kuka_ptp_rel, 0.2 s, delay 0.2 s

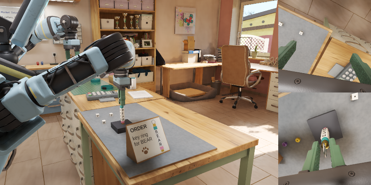R joints 150 27 -114 91 117 -82 75, 534 -143 142, -1 -1 -100, 32 95 -1, 20. L joints 161 38 -98 95 -56 104 -121, 458 196 306, 0 0 -100, 0 100 0, 110. Torso joints 370. Base. Camera -3 -913 425, 62 74 -25, 77 -64 -1

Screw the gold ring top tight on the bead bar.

R: PTP_REL {A1 -0.52, A2 0.22, A3 0.70, A4 0.03, A5 -0.56, A6 -0.38, A7 -3.78}
R: GRIP(38.9)
